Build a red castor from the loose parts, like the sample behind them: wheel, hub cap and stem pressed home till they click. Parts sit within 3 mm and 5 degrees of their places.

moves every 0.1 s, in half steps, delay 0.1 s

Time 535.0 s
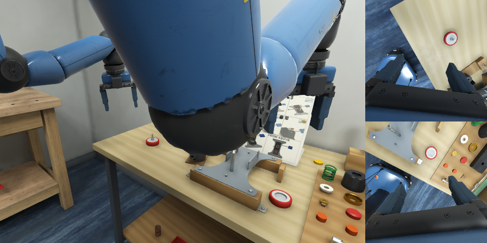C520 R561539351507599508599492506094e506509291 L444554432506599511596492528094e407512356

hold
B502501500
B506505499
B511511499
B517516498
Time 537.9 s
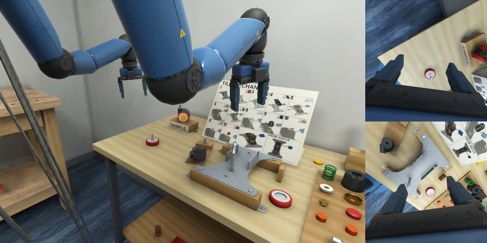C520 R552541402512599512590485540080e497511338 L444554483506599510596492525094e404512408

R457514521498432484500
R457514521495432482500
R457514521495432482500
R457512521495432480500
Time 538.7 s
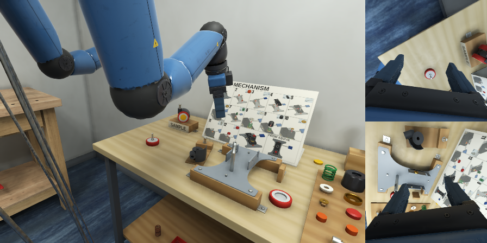C520 R532547411522595522504476597078e484516331 L444554483506599510596492525094e404512408

R457512521491434477500
R457514521490434475500
R457512521488436475500
R460510518488442475500
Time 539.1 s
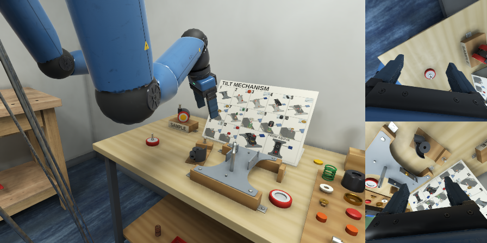C520 R521551416528592528448490585078e479517327 L444554483506599510596492525094e404512408

R466510515491450479500
R479506509494470489500
hold
R500500500
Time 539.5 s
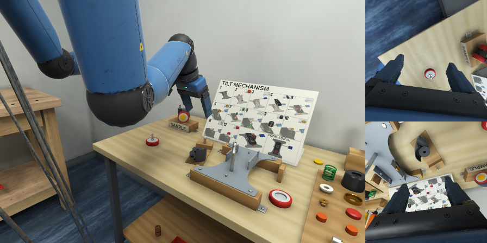C520 R516552418530591530428500570078e477517326 L444554483506599510596492525094e404512408

hold
hold
hold
R500498498
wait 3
R500504498 L500504500
R500514498e500514498 L500514500e500514500
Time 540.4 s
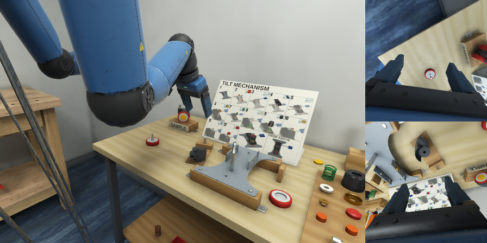C520 R516552418530591530429500570078e477517326 L444554483506599510596492525094e404512408

R500528500e500532500 L500528500e500532500
R500542500e500542500 L500542500e500542500
R500550502e500542498 L500550500e500542498
R500550500e500540498 L500550500e500542498
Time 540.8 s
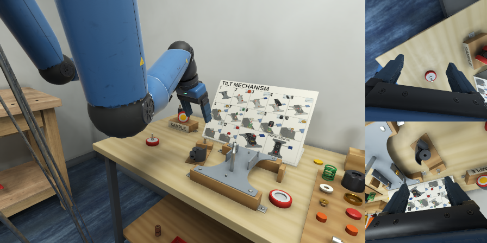C520 R516558418530591530429500570078e477523326 L444560483506599510596492525094e404517408

R500542498e500540498 L500542500e500540500
R500538498e500540500 L500538498e500540500
R500536500e500540500 L500534498e500540500
R500538500e500540500 L500538500e500540500
